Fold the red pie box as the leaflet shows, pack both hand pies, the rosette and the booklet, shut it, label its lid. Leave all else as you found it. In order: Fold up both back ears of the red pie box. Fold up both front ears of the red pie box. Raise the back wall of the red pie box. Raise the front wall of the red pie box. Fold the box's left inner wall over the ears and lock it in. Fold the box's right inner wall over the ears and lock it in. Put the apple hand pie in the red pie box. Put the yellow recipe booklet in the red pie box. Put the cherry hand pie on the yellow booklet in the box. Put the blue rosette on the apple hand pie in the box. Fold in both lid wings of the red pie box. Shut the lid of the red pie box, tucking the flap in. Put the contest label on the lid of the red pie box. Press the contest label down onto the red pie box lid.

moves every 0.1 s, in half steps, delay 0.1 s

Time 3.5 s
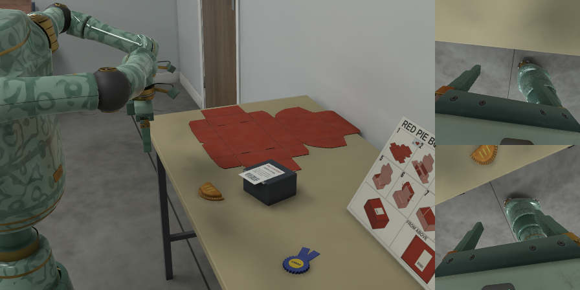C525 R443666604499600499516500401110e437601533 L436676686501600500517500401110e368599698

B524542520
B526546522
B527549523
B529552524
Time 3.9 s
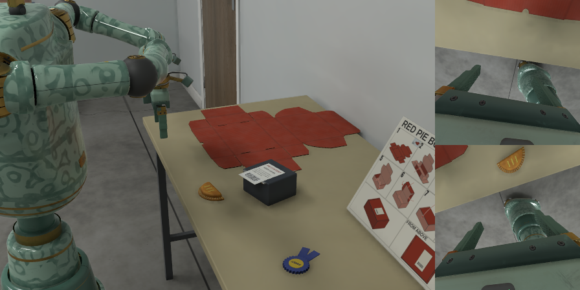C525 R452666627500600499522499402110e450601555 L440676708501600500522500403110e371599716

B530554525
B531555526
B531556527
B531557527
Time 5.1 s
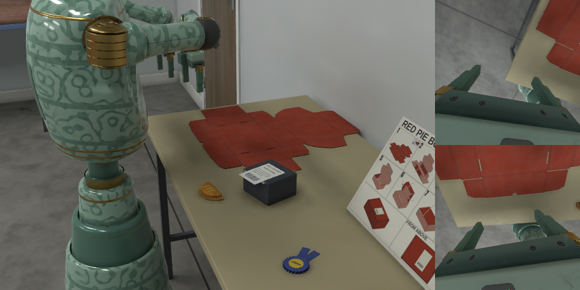C525 R471666717500600499544499410110e485601647 L441676793501600500544499410110e372599785

B519534516
B516530514
B514525512
B511519509
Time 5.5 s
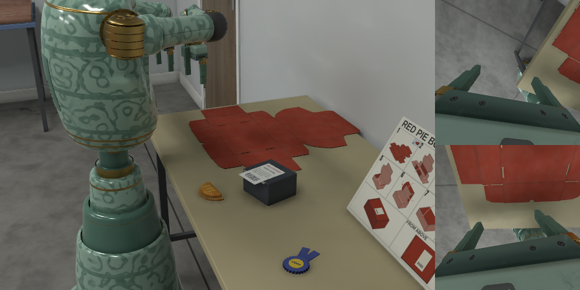C525 R472666737500600499548499412110e490601667 L439676812501600500548499412110e370599800

B508513506
B504507503
hold
hold
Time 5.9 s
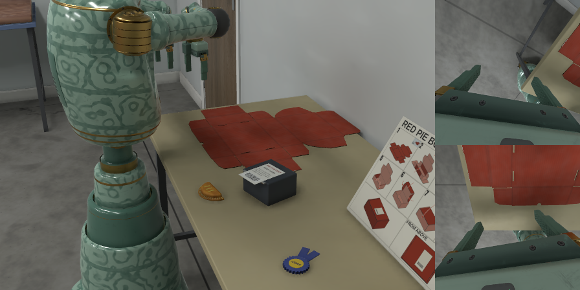C525 R473666745500600499550499413110e492601676 L438676820501600500550499413110e369599807

hold
hold
hold
hold
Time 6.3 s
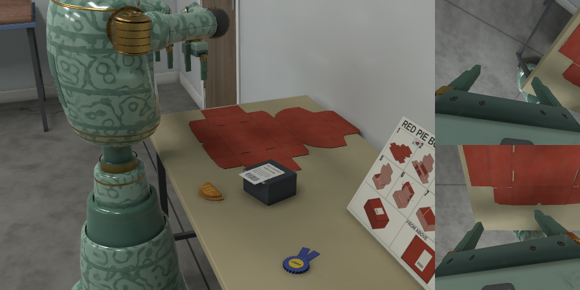C525 R472666745500600499550499413110e492601676 L437676819501600500550500413110e369599807

hold
hold
R498500501501502502500
R493502505503506507500
R488504507507512512500e508506492
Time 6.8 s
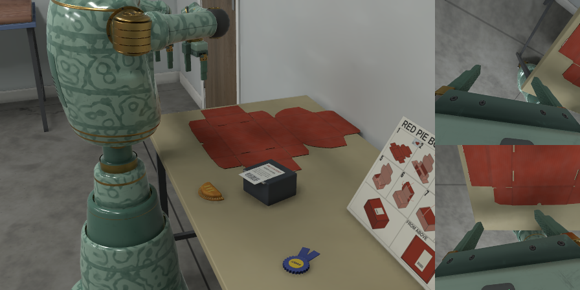C525 R472666745499600499549500413110e492601676 L437676819501600500550499413110e369599807

R482504510510518518500e509504492
R478502516510524524500e510510487
R472502521513532531500e512516486
R468498527514538538500e514520481
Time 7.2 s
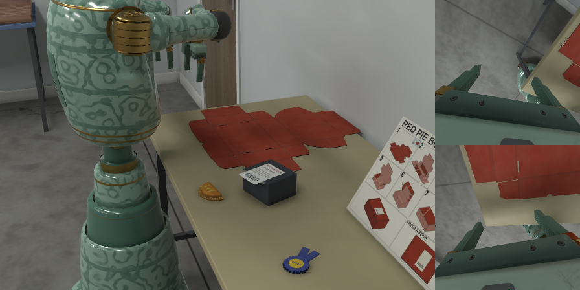C525 R469667748487599506537511408110e493603674 L437676819501600500550499413110e369599807

R468490533514546544500e515522478
R471484539515554550500e518526475
R475474543514562559500e520528470
R484464548511568567500e517532469
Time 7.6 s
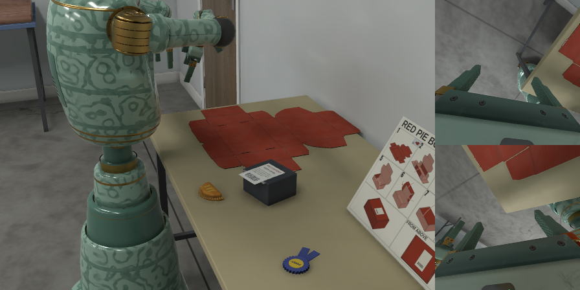C525 R462665755463589526498527404110e496607670 L437676819501600500550499413110e369599807

R499454553508574575500e516534467
R519448555505580583500e517536462
R543442555503586592500e515540459
R573442549500590600500e513542455
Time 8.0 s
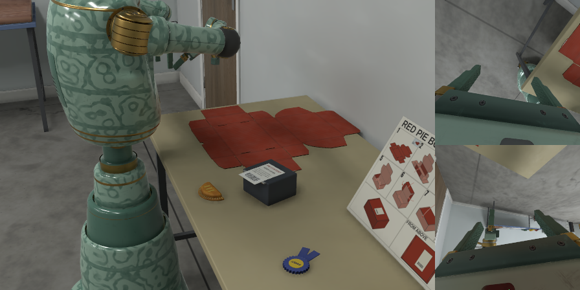C525 R462656766445560557436513424110e499614663 L437676819501600500550499413110e369599807

R604450540497592606500e513542453
R636464527498594612500e510544452
R662484507498596618500e508544449
R684506482500596622500
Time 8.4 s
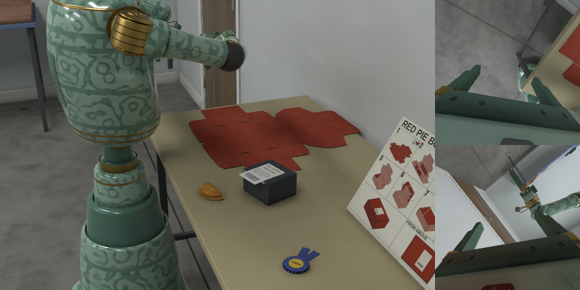C525 R483646775465524590416449481110e502622654 L437676819501600500550500413110e369599807

R699532452502598621500
R706558422506602619500
R701576394510604615500e499534446
R683588369512602608500e501524447
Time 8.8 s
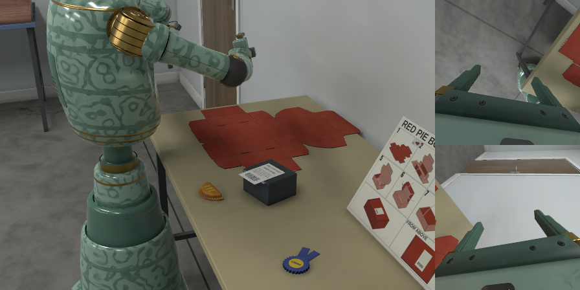C525 R524652766521515596491402517110e503630642 L437676819501600500550499413110e369599807

R659592353513598597500e503516451
R632592346512592588500e503512455
R603586345511588582500e503508457
R574580348510582574500e503504462
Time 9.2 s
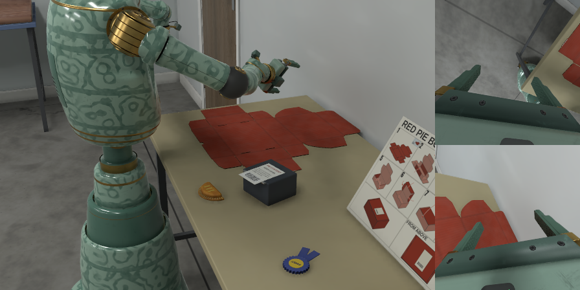C525 R558671736563541566564424486110e503634631 L437676819501600500550499413110e369599807

R550572357509576568500e502502464
R528562366509572561500e503500466
R510554381507566556500e504498468
R498546394506558550500e503498472
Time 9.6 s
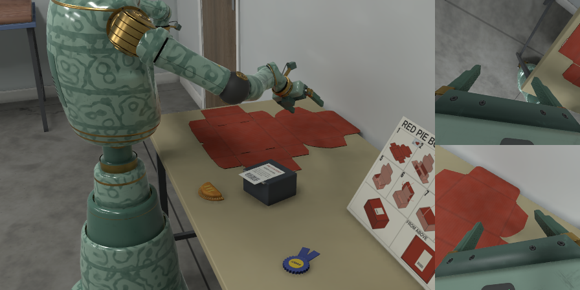C525 R570687705563571533572465440110e504635623 L437676819501600500550500413110e369599807

R488536407504550546500e502498473
R483528420505544541500e501496478
R481522434502538536500
R480516448502532530500
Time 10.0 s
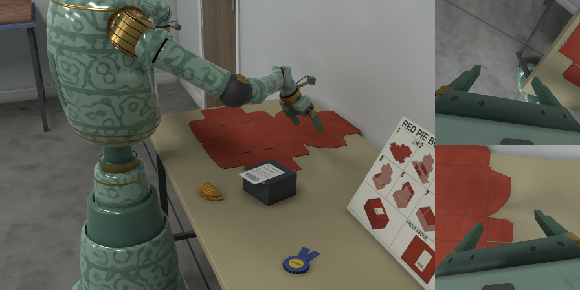C525 R568696685544588515551489415110e504634617 L437676819501600500550499413110e369599807

R482510458502526525500
R484506468502520519500
R489502479501512513500
R494502487499506507500
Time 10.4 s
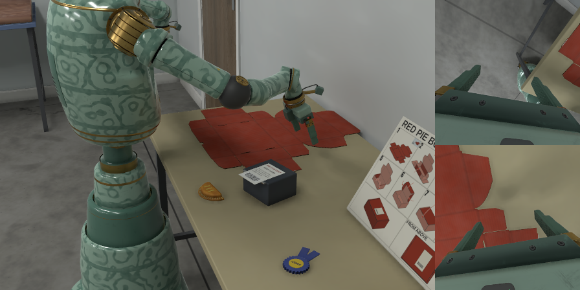C525 R564698676529595509533499406110e504634613 L437676819501600500550500413110e369599807

hold
hold
R497508499500500500500 L540514483501502497500
R495518498500502500470 L583528466504506494487
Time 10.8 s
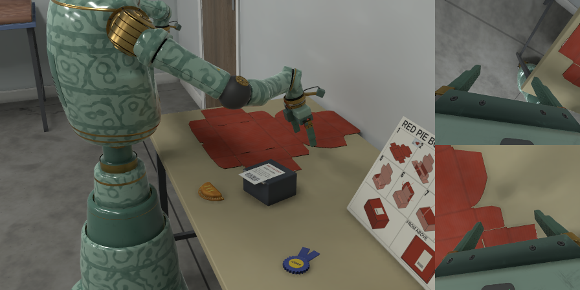C525 R563699674526596508531500405110e504634613 L437676819501600500550500413110e369599807

R497526497 L603534460505508491500
R497524497501500502460 L603534460505508491487
R493522499501500502470 L600534459503506492500
R493524499500500500460 L600534459502506490486
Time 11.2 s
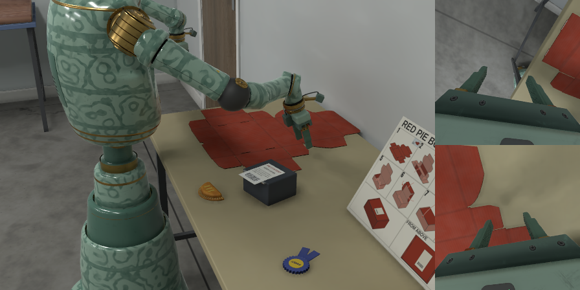C525 R562703673526596508530500405062e503636614 L457683811506600503546500411084e389597813

R495534498500500500470 L602534458504508489500
R497540499502500499479 L602534458504508489487
R497544499 L602534458504508489500
R497540499 L603534460504506489487
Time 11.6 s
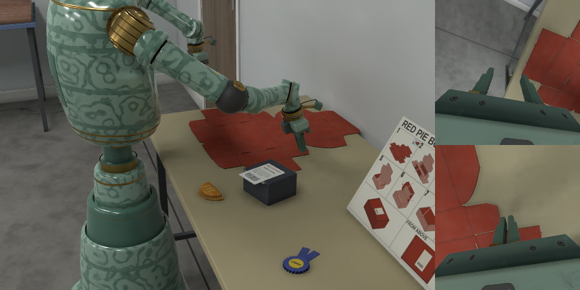C525 R561711673526596509530500405000e501639615 L479691802512599505541499409057e412598813

R498532501 L603534460505506491500e602520469
R499524498 L602534458503508492486
R499516498 L604532458504508489500
L605534460504506489487
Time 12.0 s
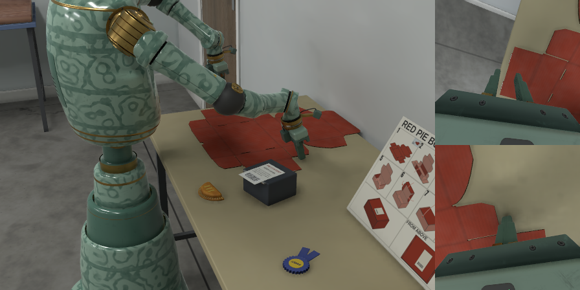C525 R561717673526596509530501405000e500641618 L500698793518598506536500407030e434603806

L605534461505506491500
L599536462505508491490
L574548470503506492500
L543560484502502495495
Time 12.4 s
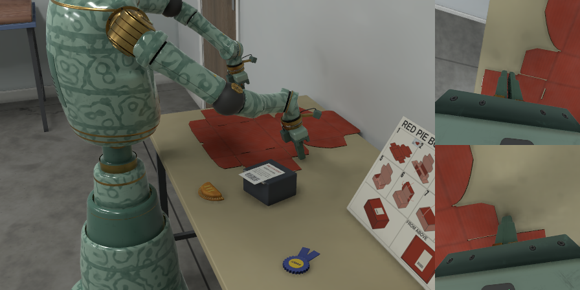C525 R561717673526596509530501405000e500641618 L522706784524597508531500405003e451612794

L519554494
L506540499
L502522504
L502522504e505508491
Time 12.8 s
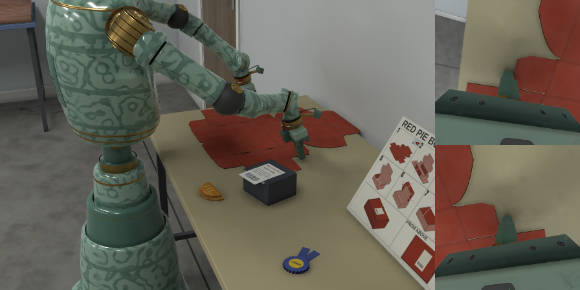C525 R561716673527596509530501405000e500641618 L527715782527596509530500405000e456620786

hold
hold
R499508513 L507512497
R498500527 L514502492
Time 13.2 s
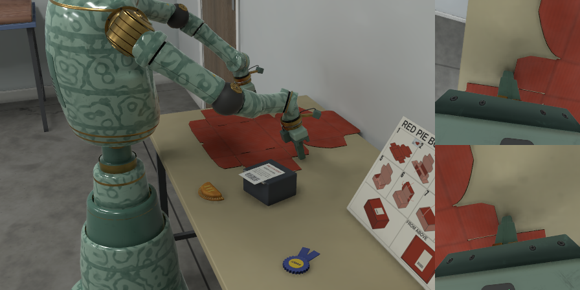C525 R561716673527596509530501405000e500641618 L527715782527596509530500405000e456619786

R497498529 L514500492
L508498499
R499486509 L503488497
R498472510 L502474495
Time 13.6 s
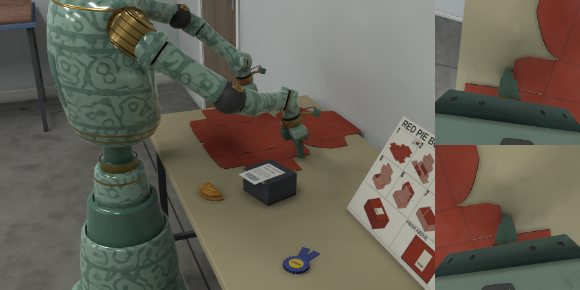C525 R561716676526596508530500405000e500641621 L529715781526596509530501405000e457619785

R496458515 L504458489
R493448520e514480492 L506450482
R490446528 L508448473
R490456526 L508456473
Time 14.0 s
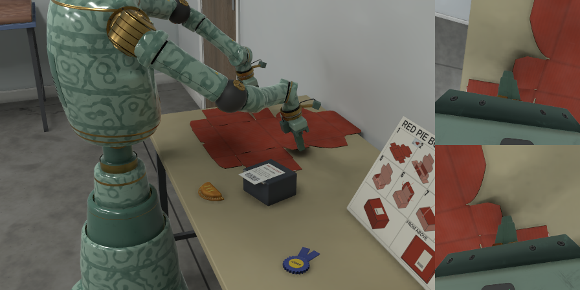C525 R561709678526596508530500405000e502638619 L530707780526596510530501405000e457614788

R501486497 L499486503
R511518465 L487520536
R510552467 L486554534
R502570488500500500500 L495568513e507542475
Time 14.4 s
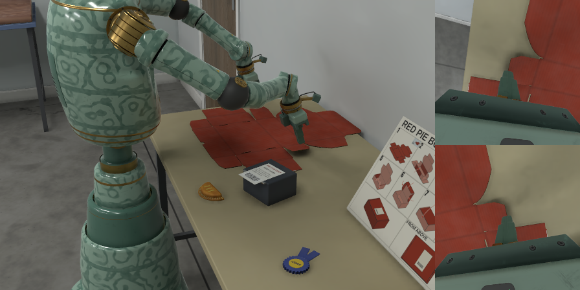C525 R561706677526596508530500405000e503637617 L529704781526596509530501405000e456612789

R496548506 L501546493
R495510513 L503508488
R495476513 L503478486
R494458516 L504460483
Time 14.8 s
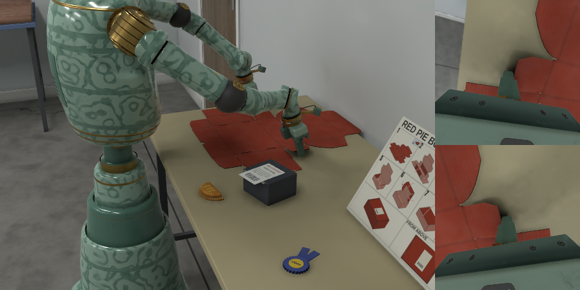C525 R561715677526596508530500405000e501640621 L529713781526596509530500405000e457618786

R491450525 L509452475
R490450533 L512450467
R486452543 L514454457
R483458551 L515460450
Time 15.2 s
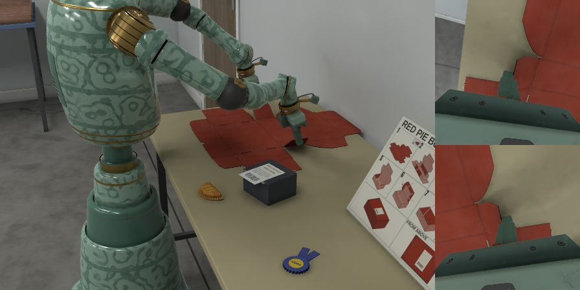C525 R559706682526596508530500405000e502637620 L531704776526596509530501405000e458612787

R481468556 L518468445
R480480559 L520480441e530486470
R478498560 L520498439
R480516559 L518514440
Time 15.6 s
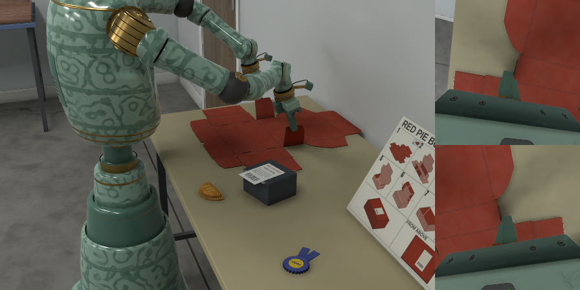C525 R556699693526596508530500405000e503636628 L534698765526596509530500405000e462608783

R483536551 L515536450
R486552539 L511552460
R492562521 L507562475
R495560509 L502560490
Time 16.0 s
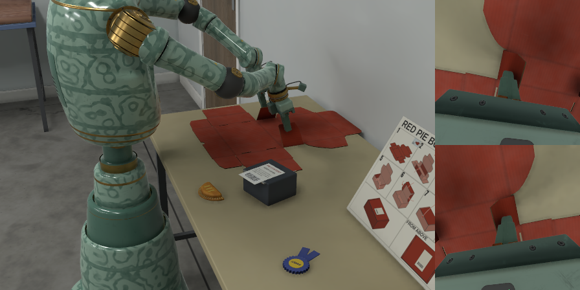C525 R552706704526596508530500405000e500637640 L538704754526596509531500405000e467613774

R498538501 L499536498
L498512501
hold
R499500498 L500500500
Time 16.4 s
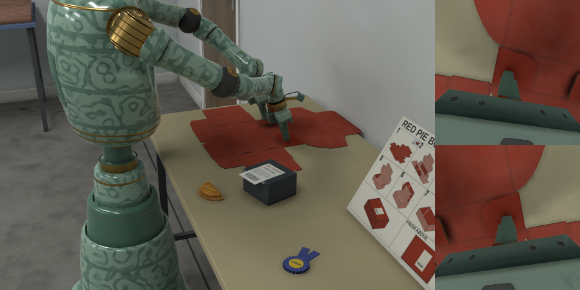C525 R552714706526596508530500405000e497638646 L538713752526596509531500405000e468620769

hold
hold
R496458495e519492472 L494458502
R488424488500500504500e529488446 L482424503499500503500
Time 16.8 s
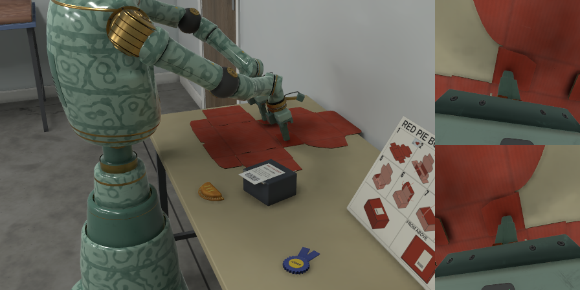C525 R552714706526596509530500405000e497638645 L538713752526596509530500405000e468620769

R466436462498500510500e524498429 L449438509496500511500
R442474436494500516500 L415476515494500518500
R427498420493500520500 L393498520493500520500e462472560
R421508417494500522500 L384506519492500523500
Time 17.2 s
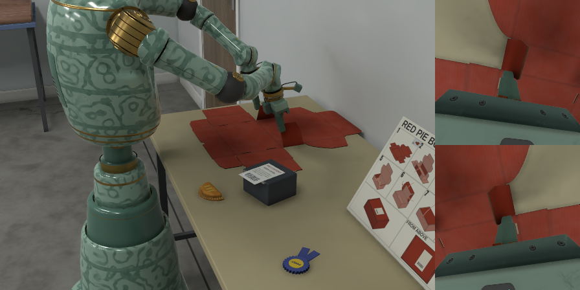C525 R545703698520598506530500405000e501638631 L528702754520598507530500405000e464610781

R419510413492500523500 L381510521492500523500
R419510413492500523500 L381510521492500523500
R416510412492500523500 L379510522493500525500
R416510412491500524500 L378510520493500525500
